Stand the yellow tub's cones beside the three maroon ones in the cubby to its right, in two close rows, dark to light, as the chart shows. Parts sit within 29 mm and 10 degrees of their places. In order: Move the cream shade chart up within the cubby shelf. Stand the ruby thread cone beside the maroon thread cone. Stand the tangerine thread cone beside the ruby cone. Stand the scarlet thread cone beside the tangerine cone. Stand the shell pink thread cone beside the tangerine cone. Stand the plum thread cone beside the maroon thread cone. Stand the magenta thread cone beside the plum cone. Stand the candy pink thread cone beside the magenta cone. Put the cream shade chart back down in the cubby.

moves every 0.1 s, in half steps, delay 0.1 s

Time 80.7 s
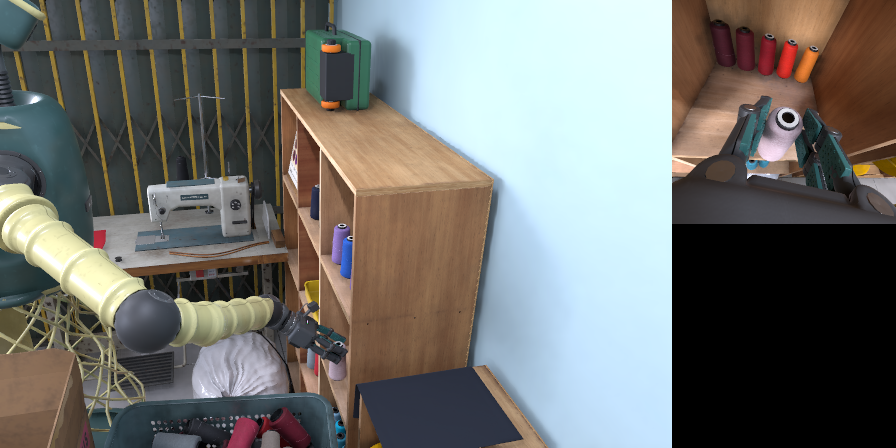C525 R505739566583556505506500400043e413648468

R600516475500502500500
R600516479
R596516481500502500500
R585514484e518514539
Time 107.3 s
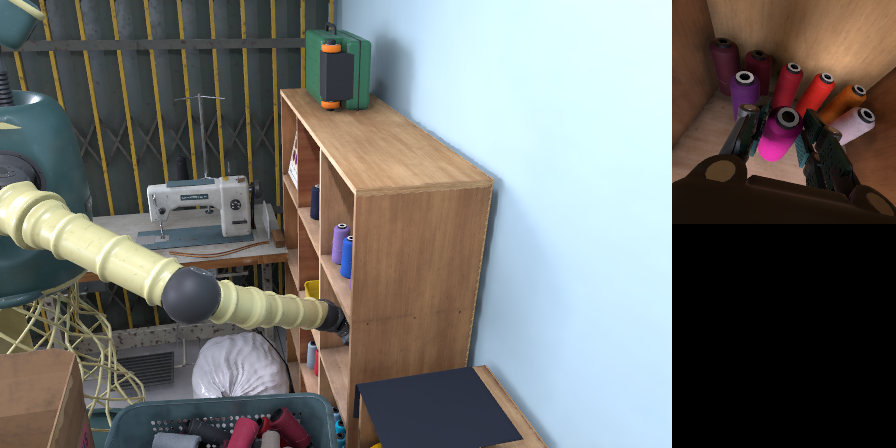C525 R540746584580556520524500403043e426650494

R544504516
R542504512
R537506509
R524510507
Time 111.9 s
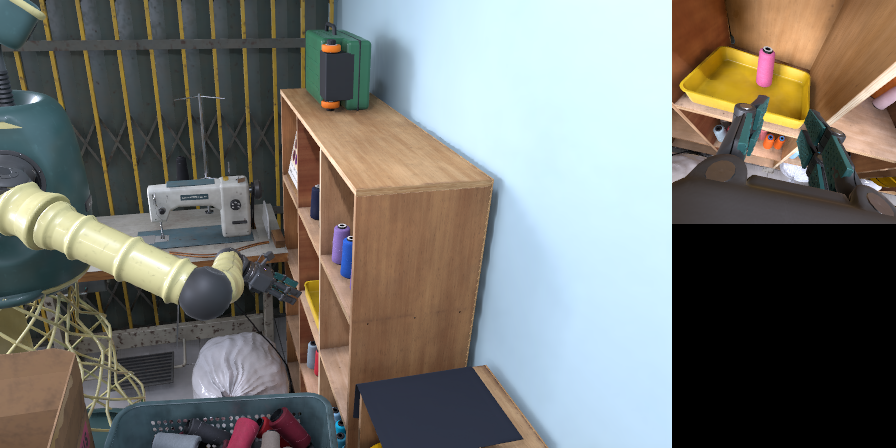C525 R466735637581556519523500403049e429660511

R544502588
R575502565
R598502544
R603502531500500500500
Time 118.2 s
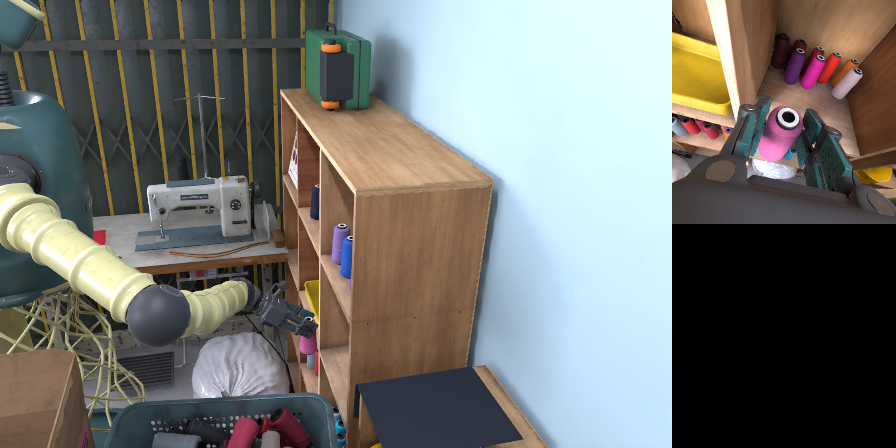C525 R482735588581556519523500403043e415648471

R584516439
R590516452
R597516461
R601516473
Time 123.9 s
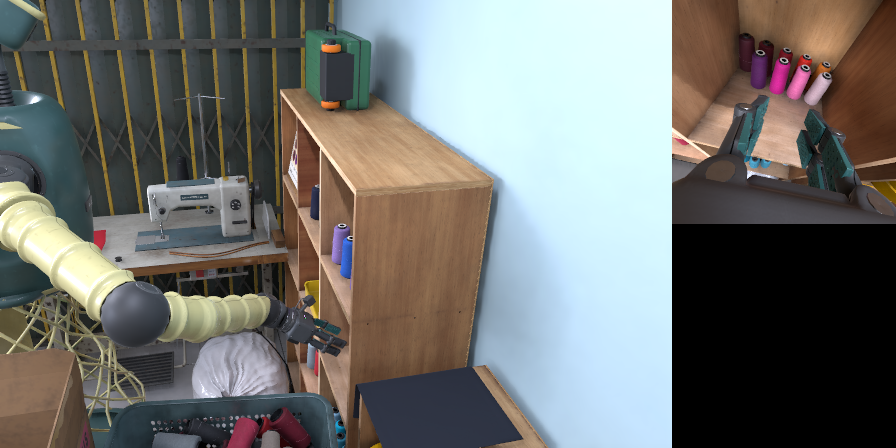C525 R497731568580556520525500403049e410640461

R411456537490494496500
R421452552488492497500
R435448568486490496500e524486526
R448446581483488494500e537486544
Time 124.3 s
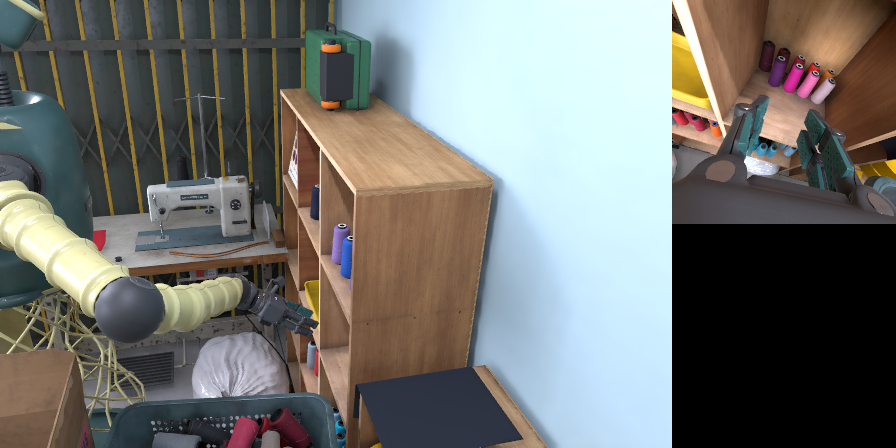C525 R479721577581556520530492405049e409636459

R463446587480488495500
R471446593480486495500
R476444596478486494500
R479446595478486494500
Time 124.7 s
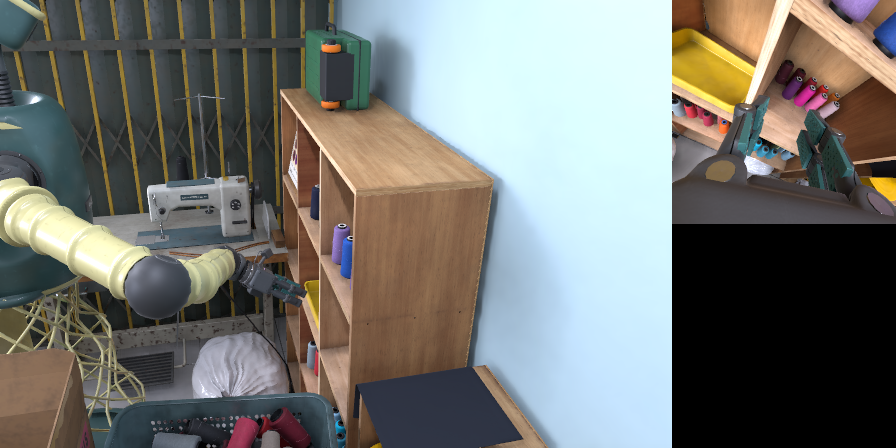C525 R471709595581555520538477411049e418632471

R479446595478486494500
R480448593478486494500
R480446593480486495500
R480446593480486495500e535460592
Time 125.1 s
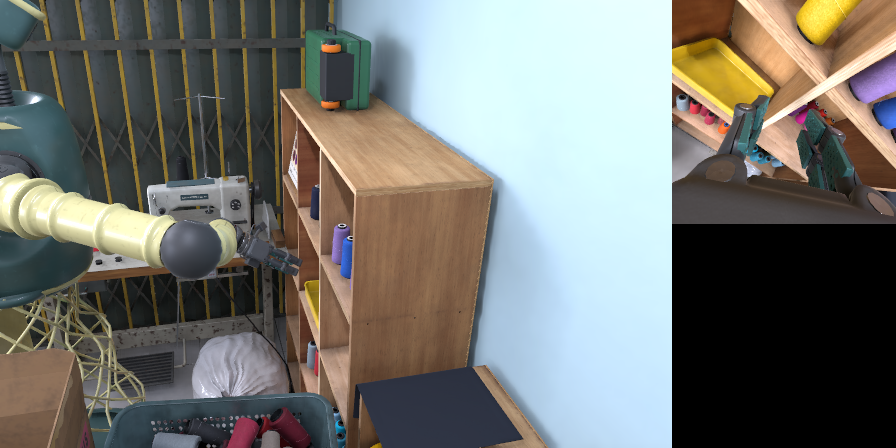C525 R467698616582554520546460420049e430623491

R479446595478486494500
R480446593479486492500
R480446593479486492500
R478446592478486494500
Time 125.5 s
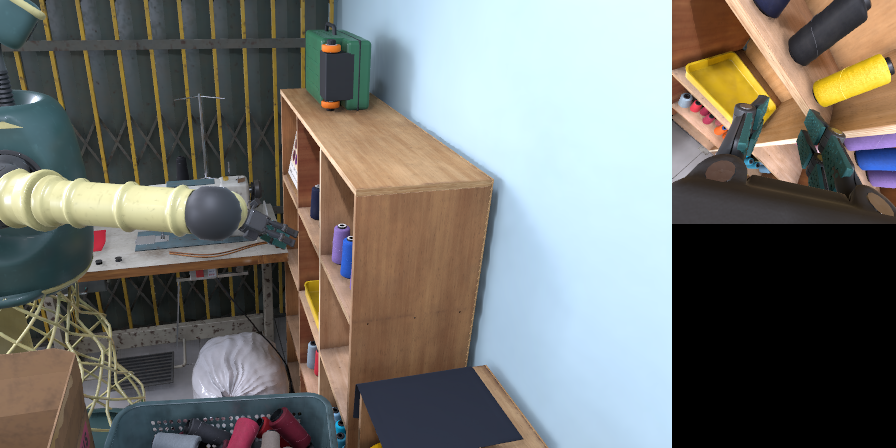C525 R462686636582553520551446433049e436613512

R478446592480486495500
R480446593480486495500
R480448593478486494500
R478446592478486494500e494454590
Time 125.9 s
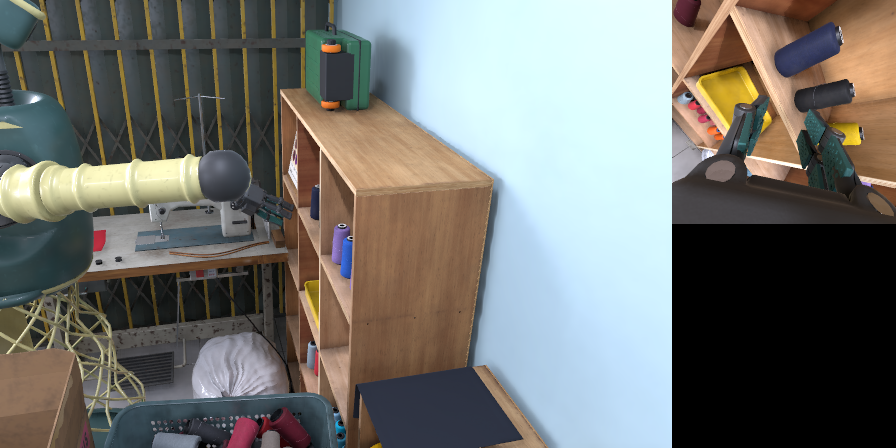C525 R458674657583552520554434448049e438601534

R478446592478486494500
R480446591480486495500
R480444593481486493500
R478448592479486492500
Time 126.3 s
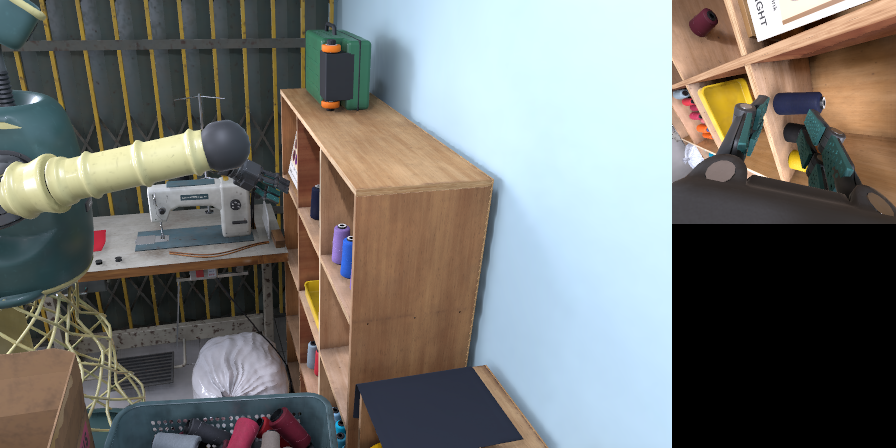C525 R454662677583552520556424466049e436590555

R478448592478486494500
R480446593478486494500
R478446592480486495500
R478444592480486495500e465468577
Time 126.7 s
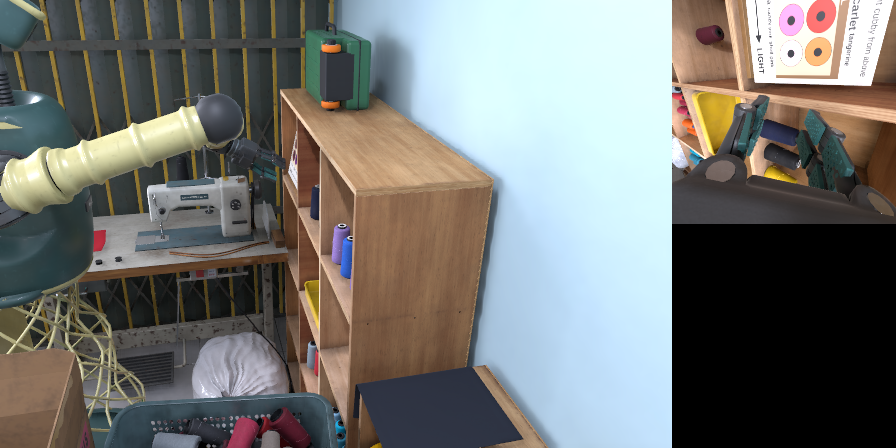C525 R449651697584551520554417485049e429580574

R480446591479486492500e462474577
R481450589479486492500
R482454578483488494500
R486462562486490496500
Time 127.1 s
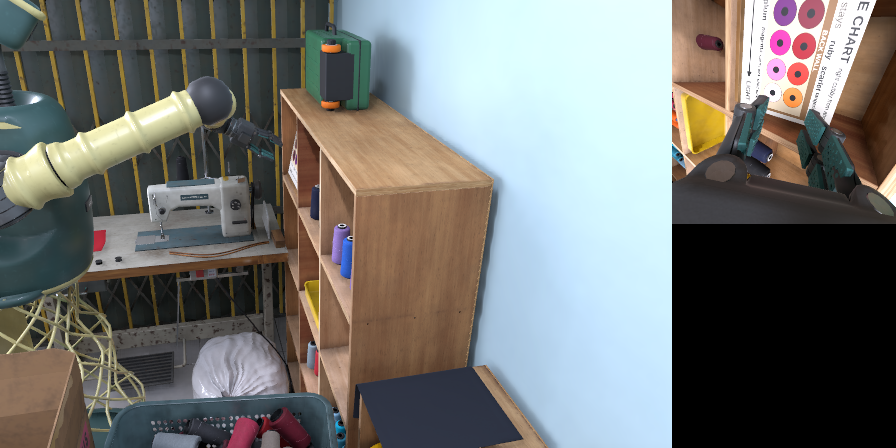C525 R445640717584550520550414504049e421574592

R490474543490492496500
R493482526495494497500
R497492512
hold
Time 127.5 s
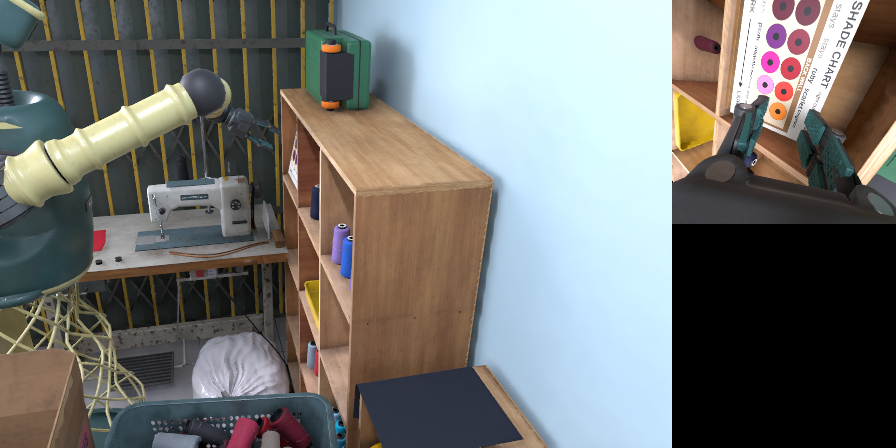C525 R443635726584550521548413512049e415571600

hold
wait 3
R501500498
hold
hold
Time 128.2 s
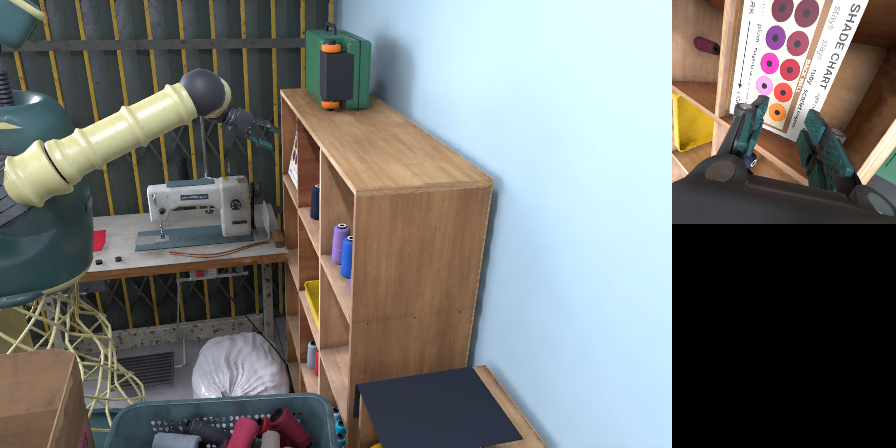C525 R443635726584550521548413512049e415571600

R498500499
hold
R502500501500500500540
R520500505499500502540
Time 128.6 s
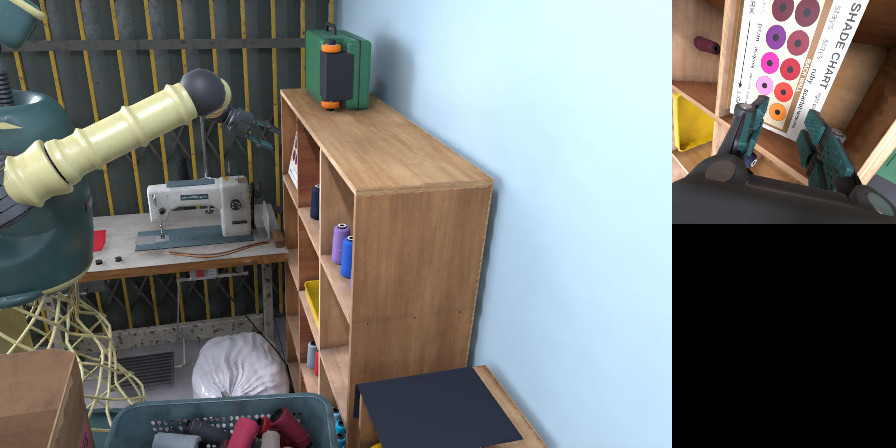C525 R443635726584550521548413512049e415571600

R540502511498500503540
R561504516498500503529
R576504521499500506500
R584504524499498506500
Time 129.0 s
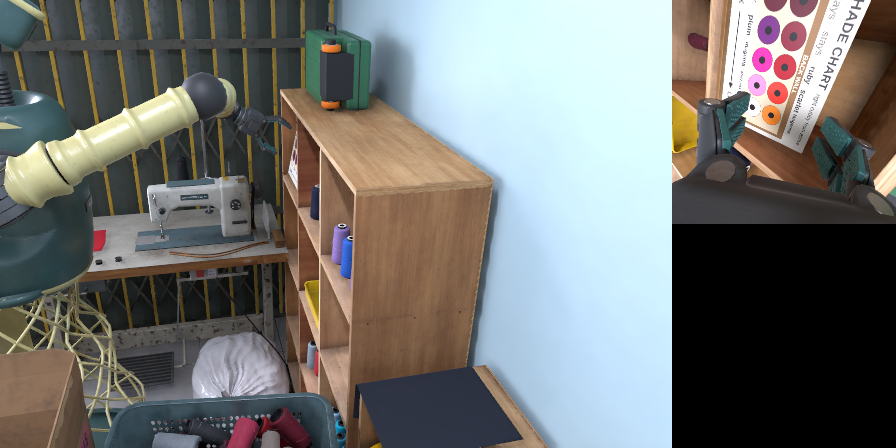C525 R453635728583552520550415513090e416573601

R582506522499498506500
R569514517
R554522512
R539530510
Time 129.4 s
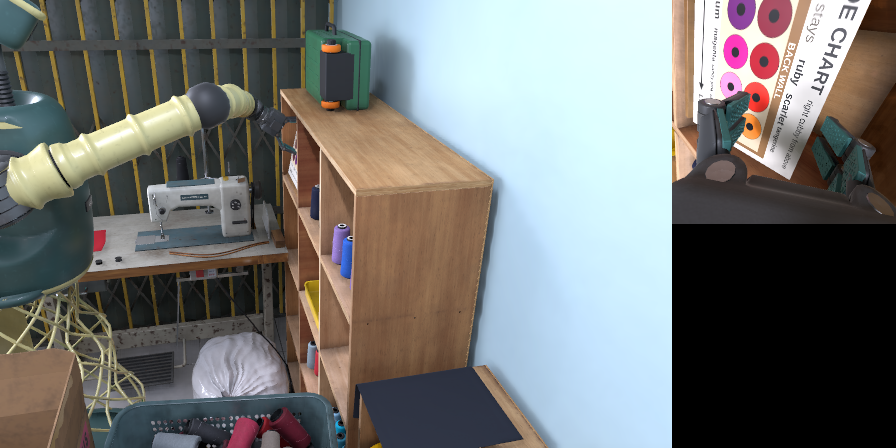C525 R470638733581556520554417514090e417580603

R526528507501500503500
R500518500498500511500
R475502494496498518500
R460490489494498525500
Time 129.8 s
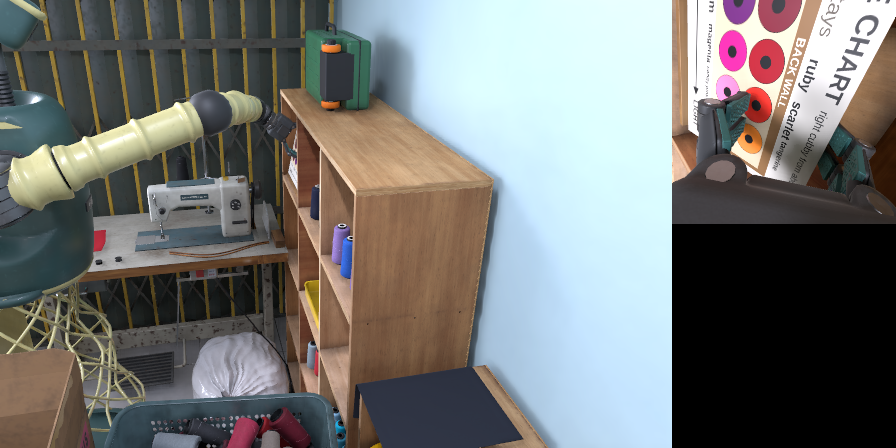C525 R473643734577560519558420515090e417585605

R453488488493500526500e506496487
R453486488492500528500e506500490
R455488489492500528500
R458488488492500528500
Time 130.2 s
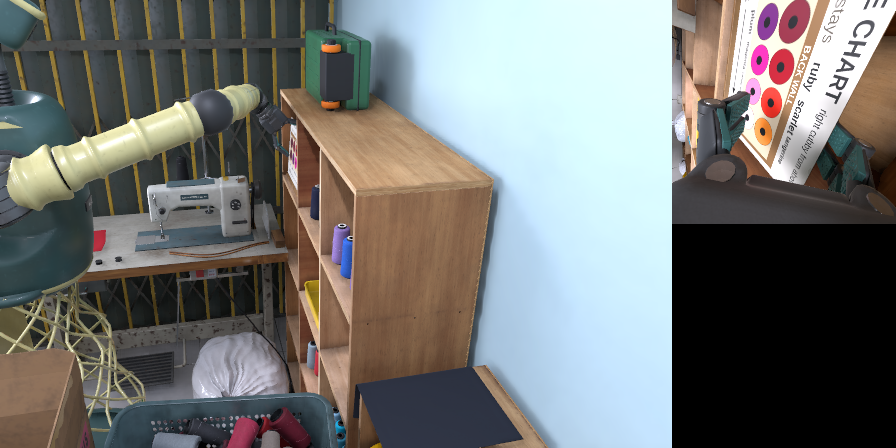C525 R463640731563576516573434519090e419584602

R460488489491500530500
R463488491493500531500
R463488491494500529500
R466488491493502526500
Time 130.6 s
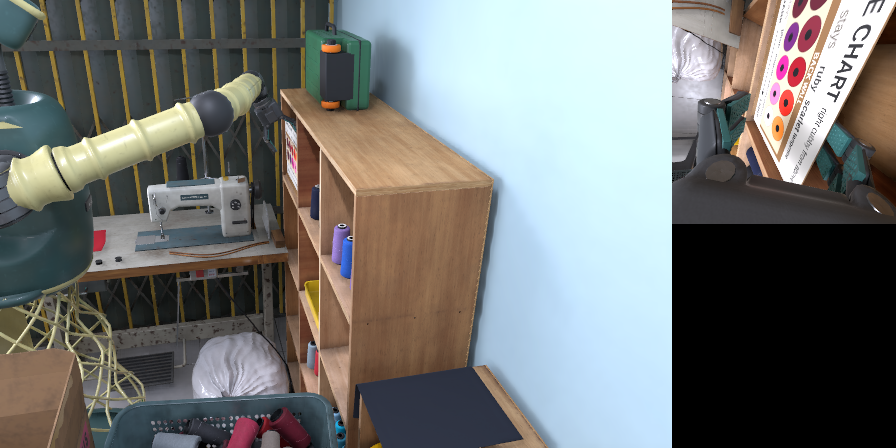C525 R454637729545588512585453522090e419584602

R470490491493502524500
R479492496494500517500
R488496497496500510500
R494498499500500504500
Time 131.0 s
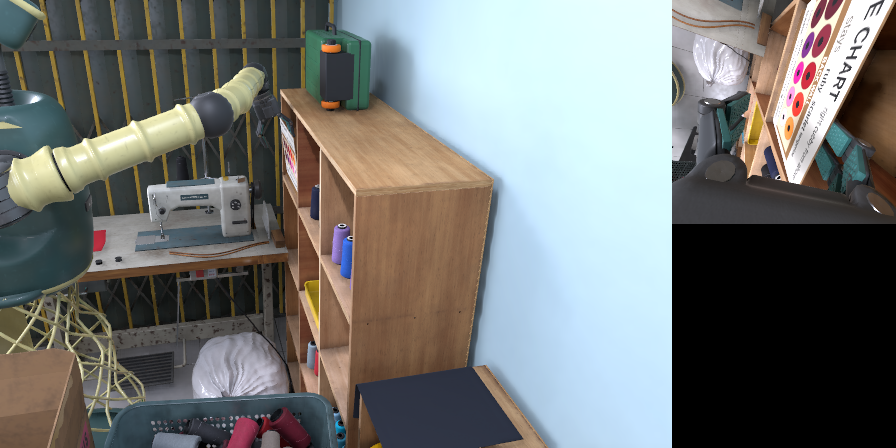C525 R449636728532595508592468524090e419585603

hold
hold
hold
R500500500500500500460
R500498500500500500460
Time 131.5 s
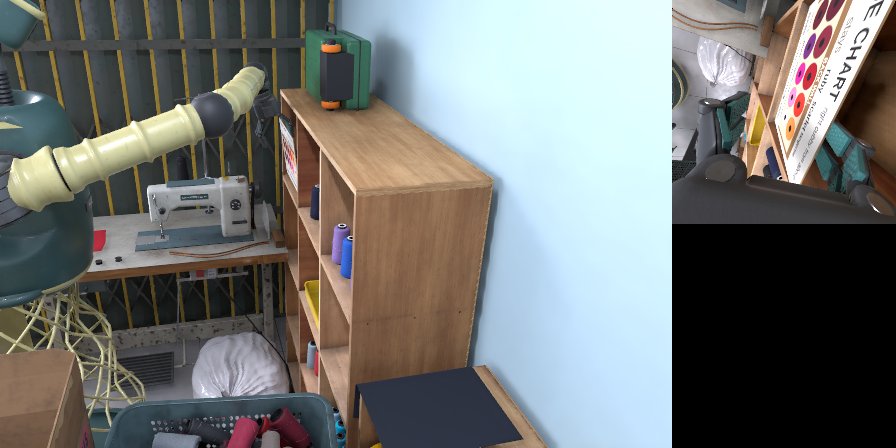C525 R448635727530595508592469524090e419586603

R501498498500500500460
R500500500500500500460
R500500500500500500460
R498500499500500500460
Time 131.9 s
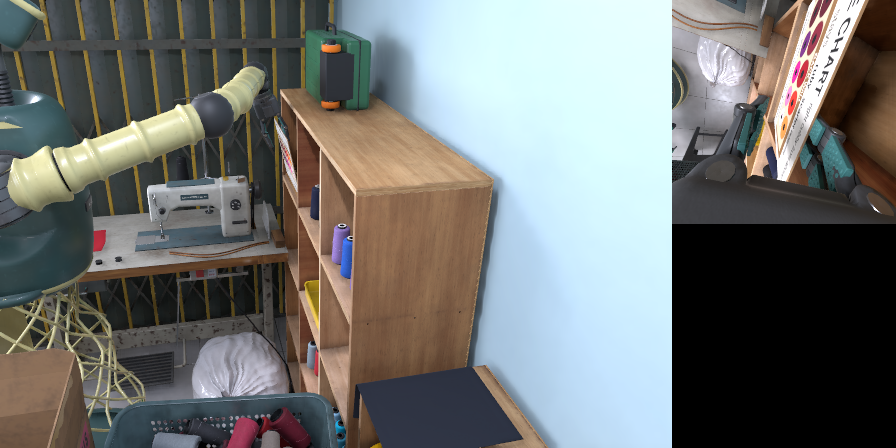C525 R448635727530595508592469524044e419586603

R498500499500500500466
hold
hold
hold
hold
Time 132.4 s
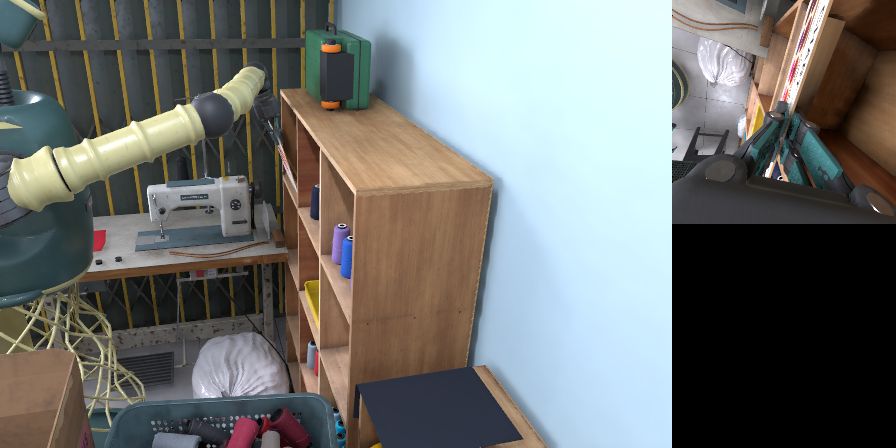C525 R448635727530595508592469523003e419586603

hold
R497486501
R489470498497500501500
R461460490
R431460483
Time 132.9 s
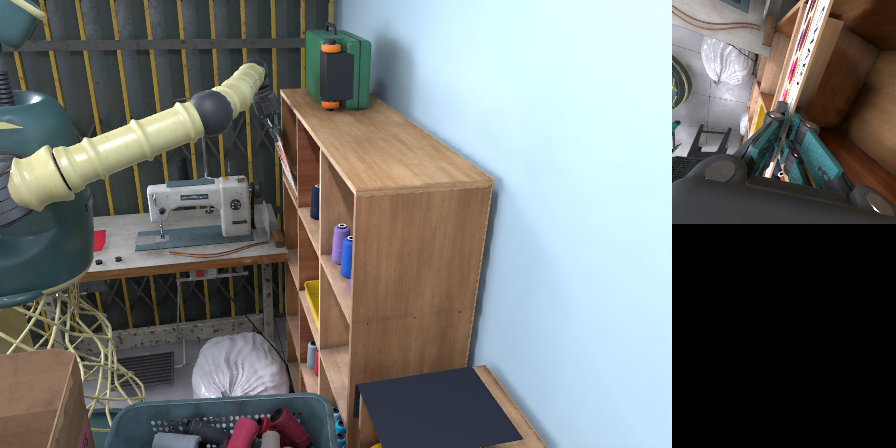C525 R446632727529596506592470524003e418584604

R410468475
R400478472503500499500
R396490471e508482472
R398494463
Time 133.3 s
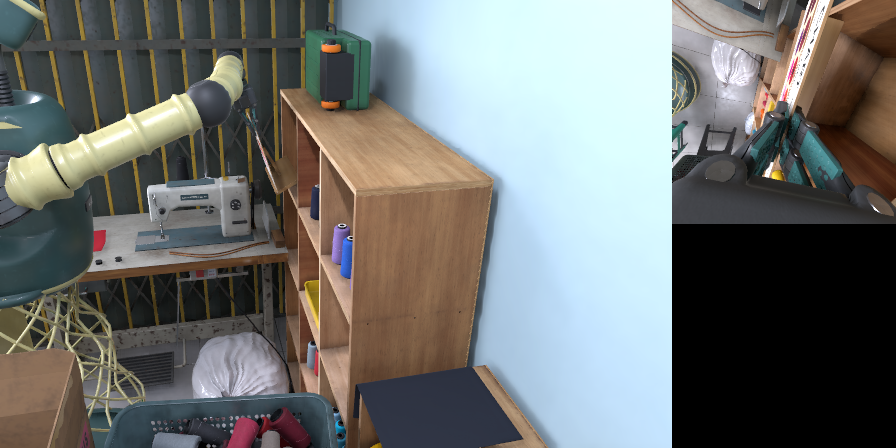C525 R427626722530595507592469524003e419577598

R416500442
R440506418
R474514402
R504520394
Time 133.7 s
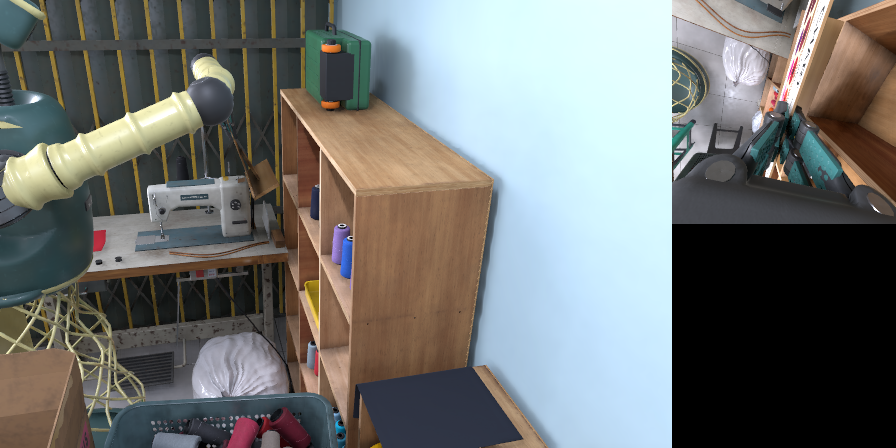C525 R410628708530595507592469524003e422574589

R521524393e537514398
R525524394e533518396
R526522396e528516397
R527520395500502500500
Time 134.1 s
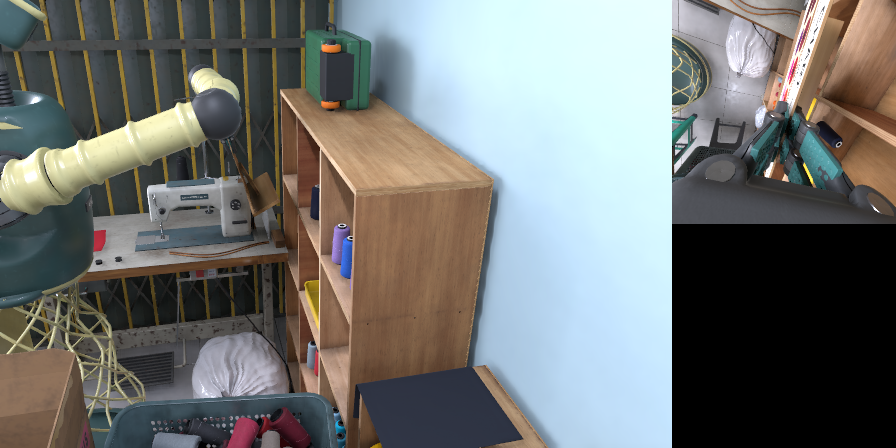C525 R415633685530595507592469524003e429576567

R527522395
R526524396
R526524396e510522389
R524522395500500500500e505526388
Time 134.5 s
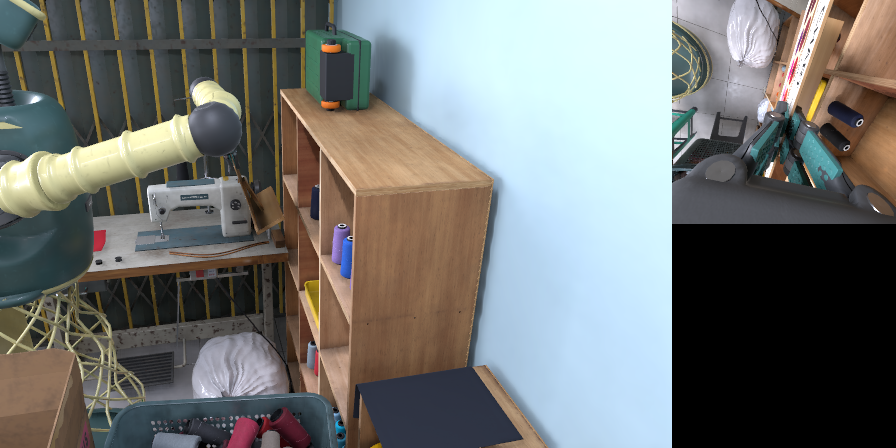C525 R421638662530595507592470523003e433578544

R527522395e498522389
R526522396e493520385
R524522395e487522387
R525522398e482524388
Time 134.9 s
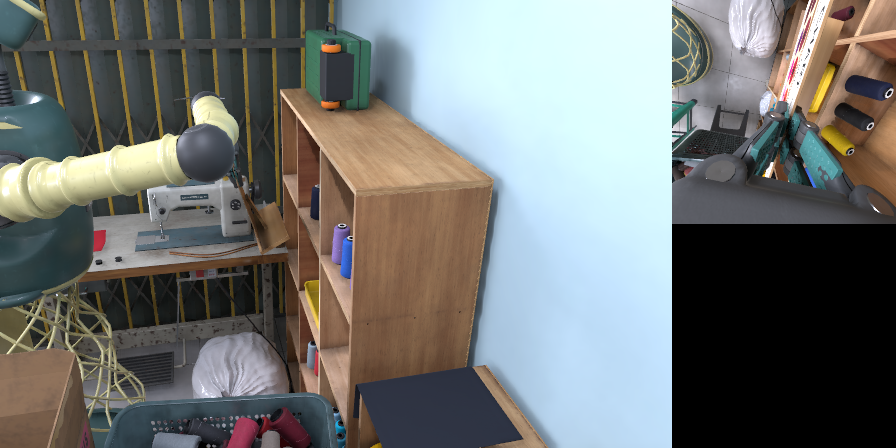C525 R427644639529595507592470524003e433584520

R525522398e475524391
R526522396e469524390
R526520396e463526388
R525520398e458528392
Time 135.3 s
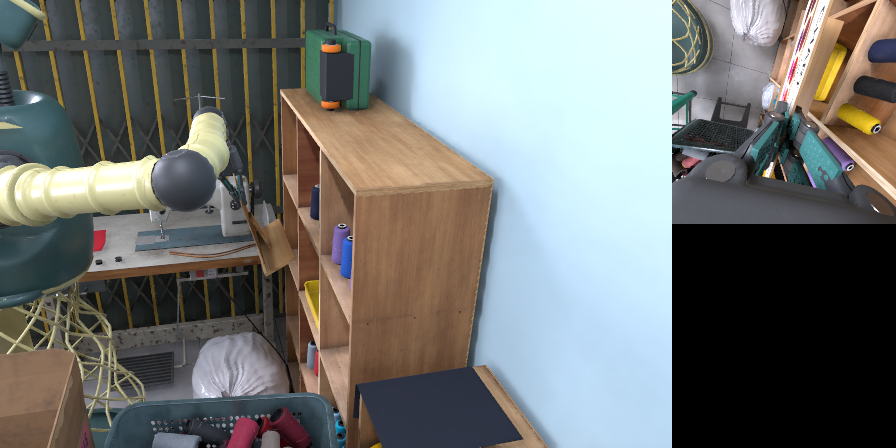C525 R432649616529595507592470524003e428589496

R525522398500500500500
R525522398
R523522397500502500500
R526520396e438532403
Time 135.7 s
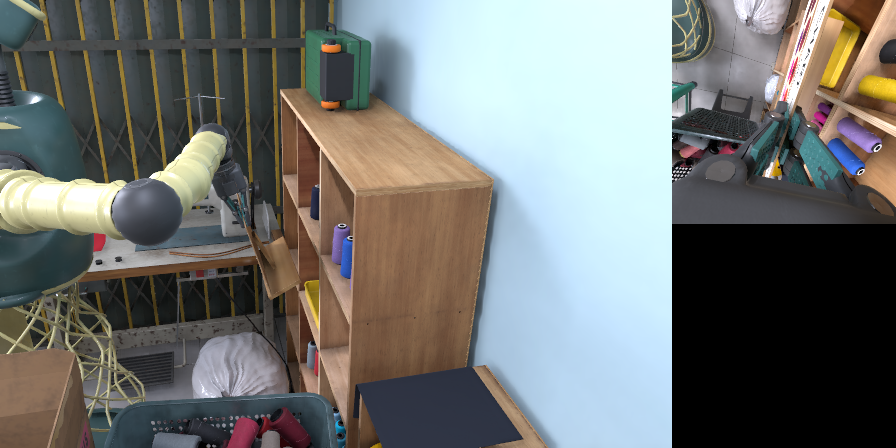C525 R438654594528596507593471524003e418595472

R525520398e434538408
R525522398
R525522398
R528520400
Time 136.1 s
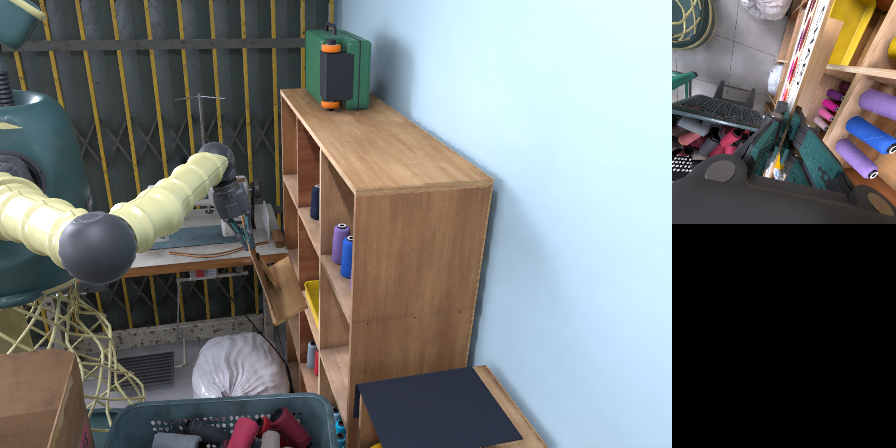C525 R444660571528596507593471524003e403602452

R539524406
R552528419
R575530447e483524485
R592530479
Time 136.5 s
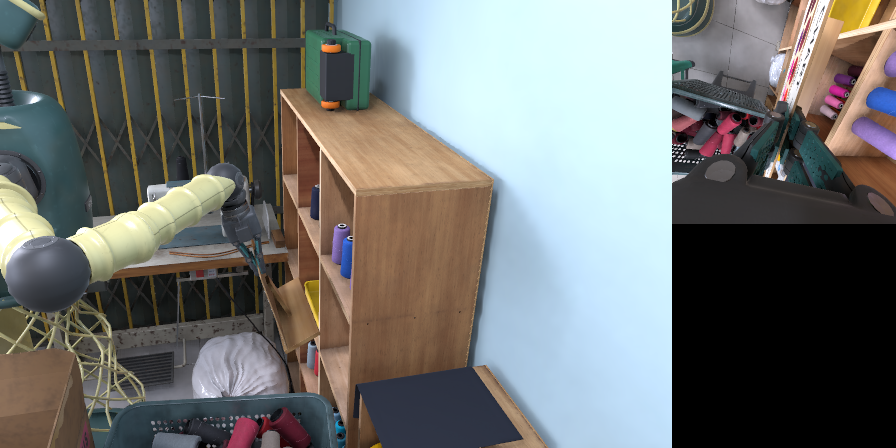C525 R454666551528596507593472523003e389606438

R602532506
R601530522
R592534526e552512546
R580542526e545518542
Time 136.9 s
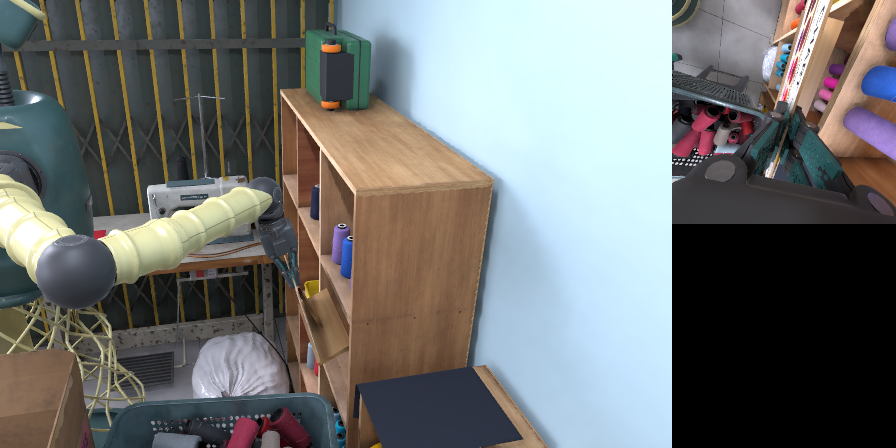C525 R476673552527596506593472523003e397609444

R563556520e538524537
R544564516
R526564511
R514564508
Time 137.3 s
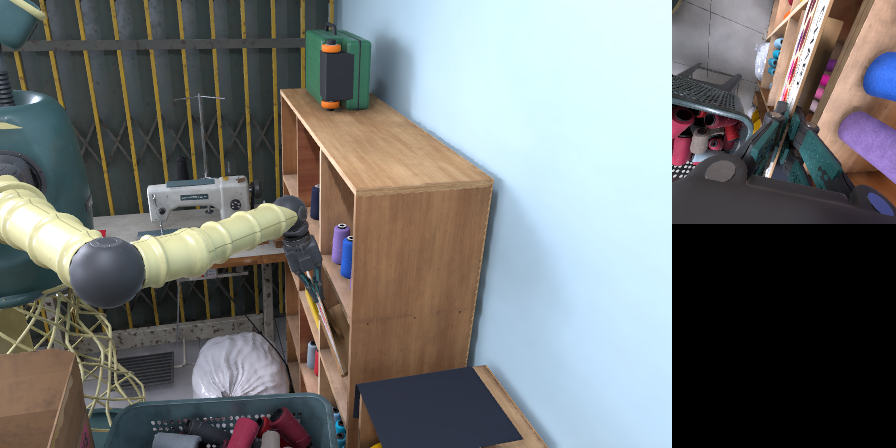C525 R489687555528596506593471523003e405613452

R507564507
R506564509
R506564506
R506562506e506536509
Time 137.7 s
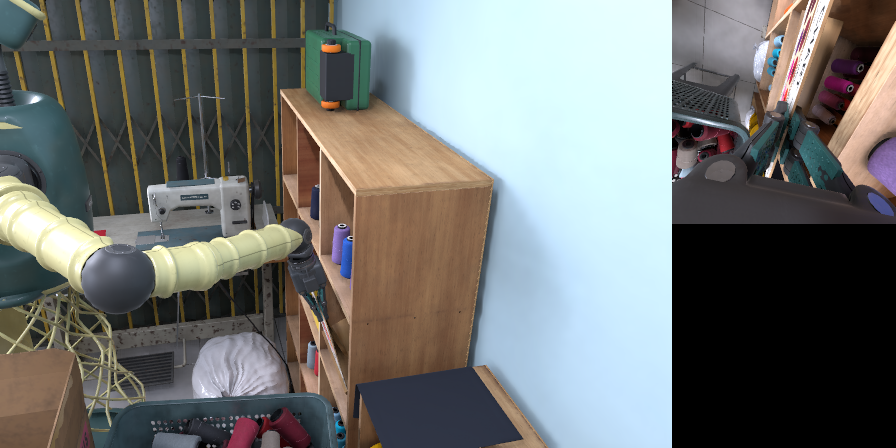C525 R491702556528596506593471523003e408618455

R506560506
R504560505
R502548504
R501536503
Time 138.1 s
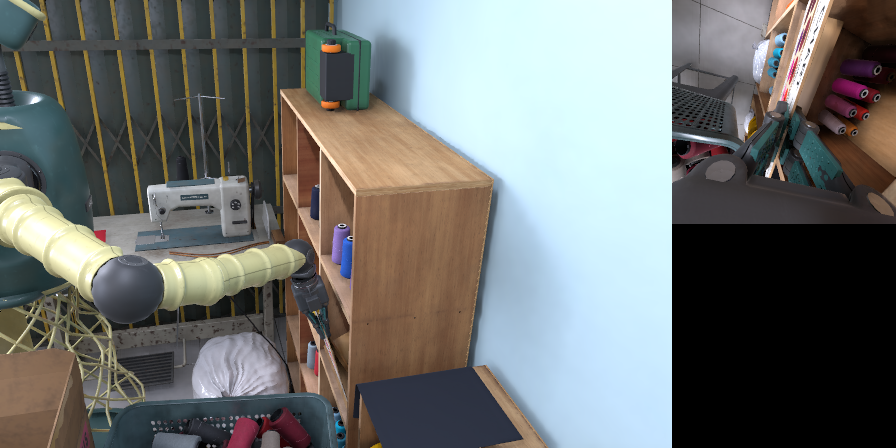C525 R493715556528596506593471523003e410625458

R498524503
R498514503
R498506499
hold
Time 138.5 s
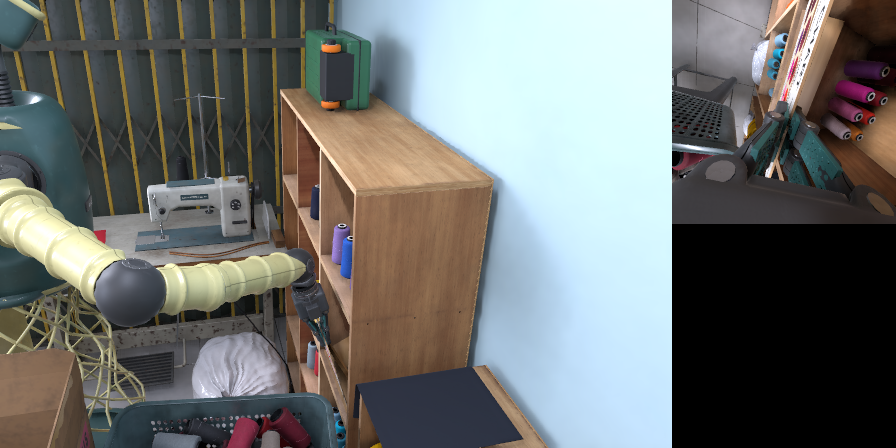C525 R493720557529596507593471523003e410627459

R500504500
hold
R500498500500500500500
hold
hold
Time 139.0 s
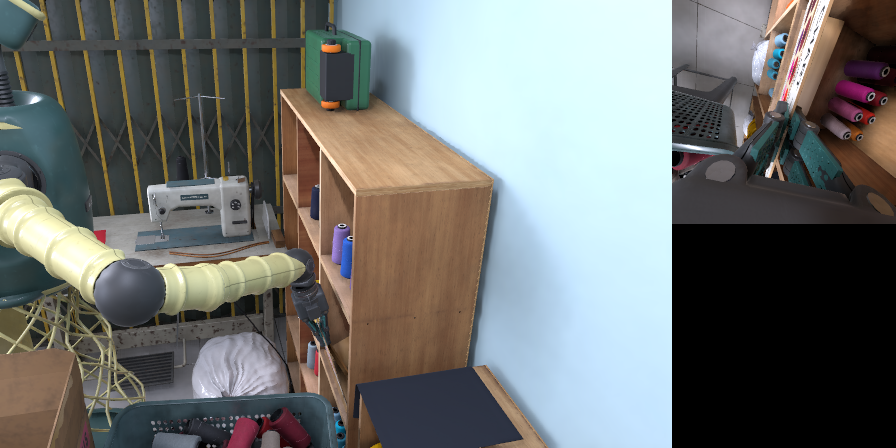C525 R493720556528596507593471523003e410627459

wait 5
R499496502500500500540
R499498502500500500540
R500500500500500500540
R500500500500500500540
R499500502500500500540
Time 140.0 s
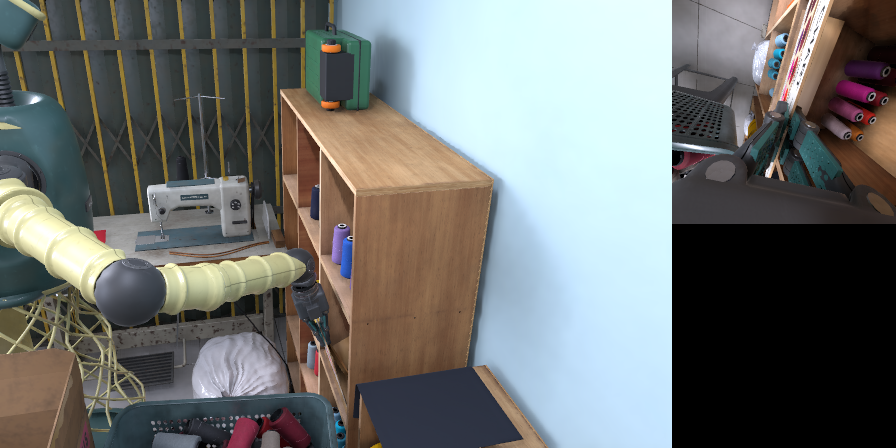C525 R493720556528596507593471523003e410627459

R499500502500500500540
R499498502501500498540
R500498500501500498533
hold
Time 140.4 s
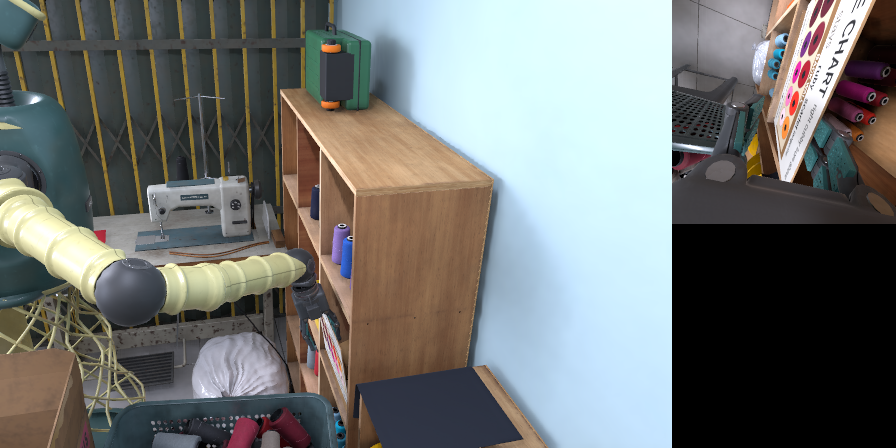C525 R493720557528596507593471523069e410627459

hold
hold
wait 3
R499498502497500501500
R498498503
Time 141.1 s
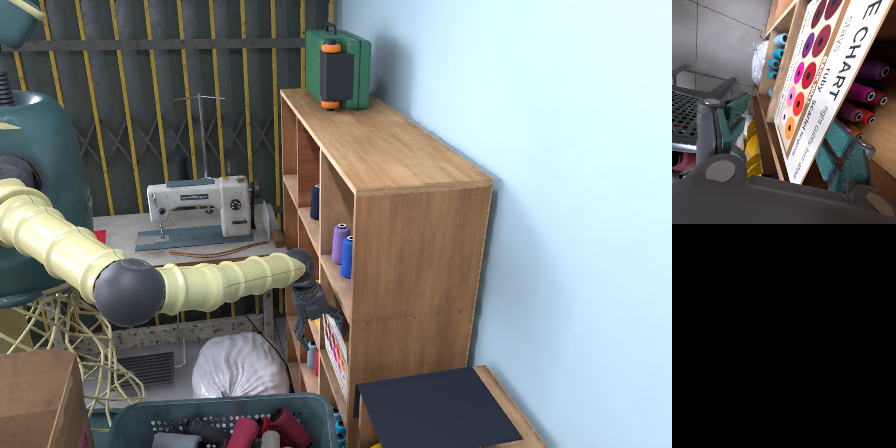C525 R493720556529596508593470523090e410627459

hold
hold
R500500500501500498500
R508504502501500494500
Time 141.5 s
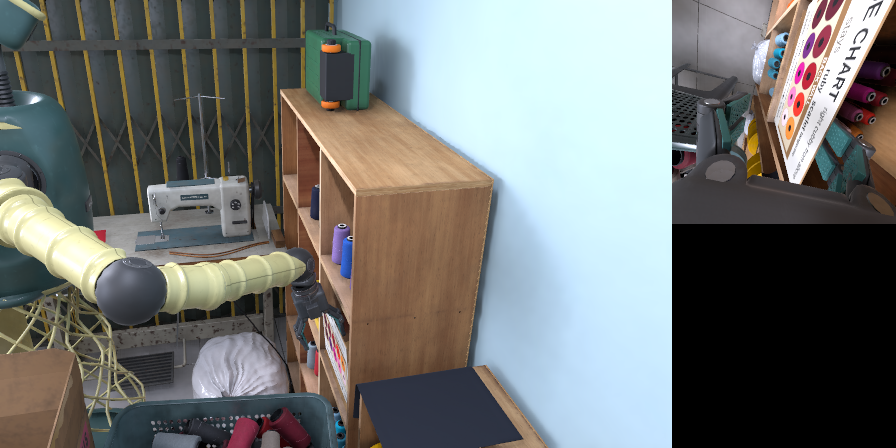C525 R493720557528596507593471523090e411627459

R516510505503500488500
R525512508504500482500
R533512508506500475500
R535510508507500474500
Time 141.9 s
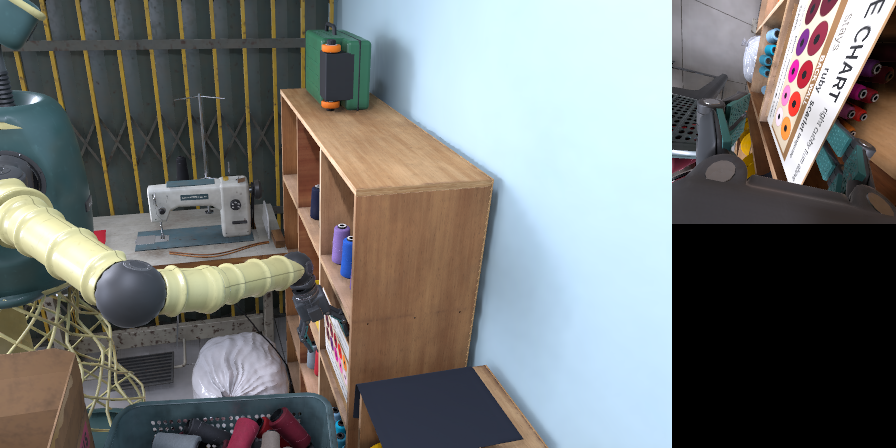C525 R496722558536593509590463523090e410628459

R535510508507500474500
R536510510507500474500
R538512511507500474500e494534499
R540512511507500474500
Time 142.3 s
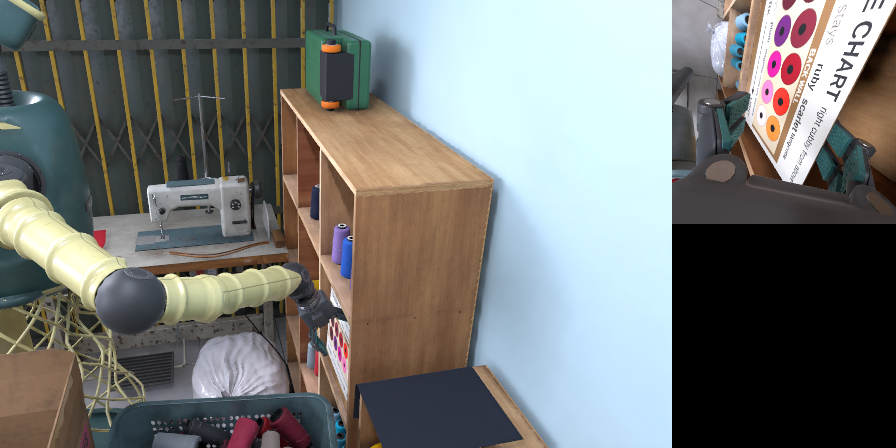C525 R504724559554583513581445520090e410632459

R540514511506500475500
R540512511507500476500
R534508509506500478500
R509490501504500486500
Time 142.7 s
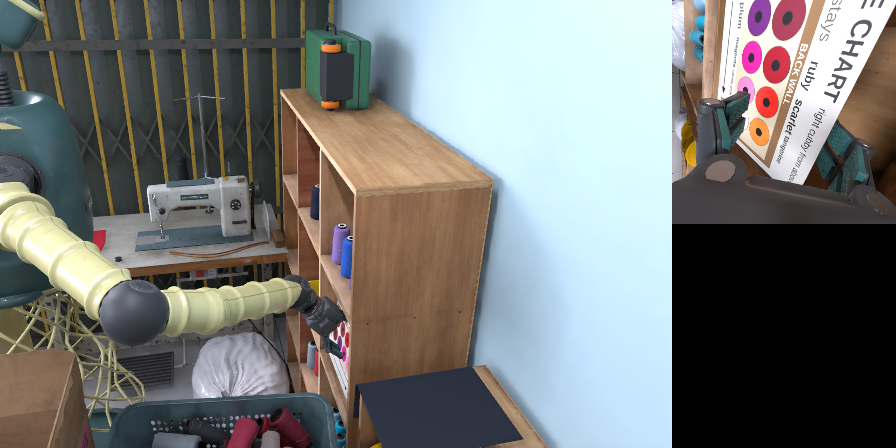C525 R513726562568572517570430517090e410640461

R480470495501500494500
R447468486500500496500e465496457
R422480482501500494500
R409490477501500494500
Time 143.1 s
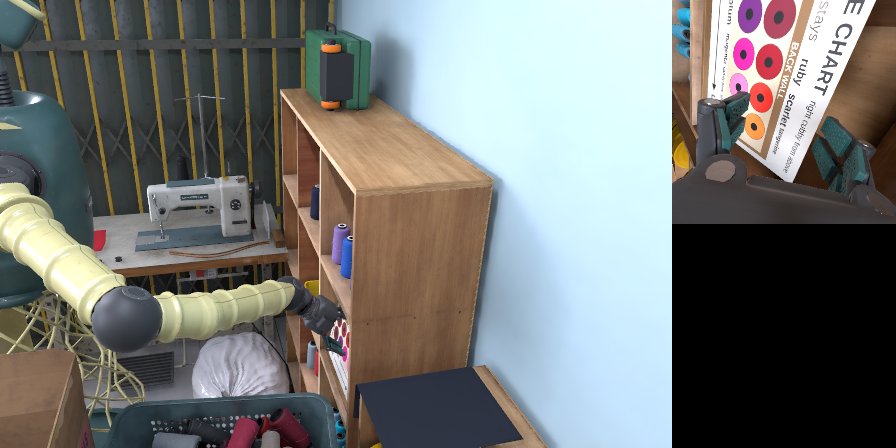C525 R510722561572567518565425516090e406641456

R409492477501500494500
R420496481501500494500
R434496485500500496500e460508466
R454498491
